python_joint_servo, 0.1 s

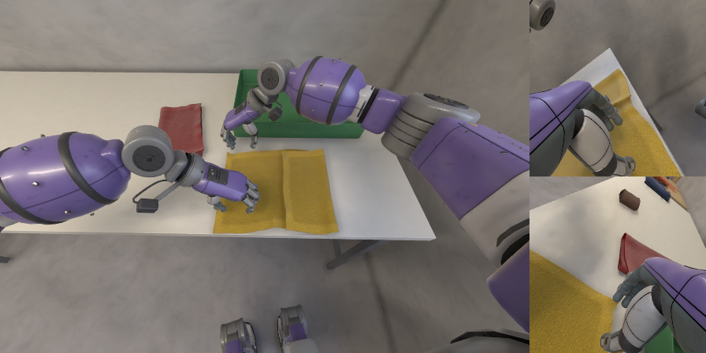R joints 95 28 -74 78 88 -61 -33, 565 -31 69, -2 -5 -100, 26 96 -5, 46, tips 15 16 124, 21 78 125, 4 77 125, -13 78 122. L joints 91 45 -83 119 90 -54 -36, 362 14 71, 0 -5 -100, 20 98 -5, 47, tips 15 -16 124, 21 -78 125, 4 -78 125, -13 -78 121. Torso joints 417. Base. Head -12 56. Camera 161 -15 486, 55 -12 -83, -21 -98 0
right.servo_j([1.654, 0.495, -1.291, 1.354, 1.534, -1.063, -0.576])
right.gripper.move(0.046)
right.move_thumb(0.015, 0.016, 0.124)
right.move_index(0.021, 0.078, 0.125)
right.move_middle(0.004, 0.077, 0.125)
right.move_ring(-0.013, 0.078, 0.122)
left.servo_j([1.595, 0.777, -1.447, 2.068, 1.577, -0.947, -0.623])
left.gripper.move(0.047)
left.move_thumb(0.015, -0.016, 0.124)
left.move_index(0.021, -0.078, 0.125)
left.move_middle(0.004, -0.078, 0.125)
left.move_ring(-0.013, -0.078, 0.121)
torso.move(0.417)
base.move(0.000, 0.000, 0.000)
head.move(-0.209, 0.976)

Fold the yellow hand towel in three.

right.servo_j([1.666, 0.399, -1.301, 1.281, 1.502, -1.062, -0.550])
right.gripper.move(0.047)
right.move_thumb(0.015, 0.015, 0.124)
left.servo_j([1.567, 0.878, -1.420, 2.069, 1.661, -0.958, -0.750])
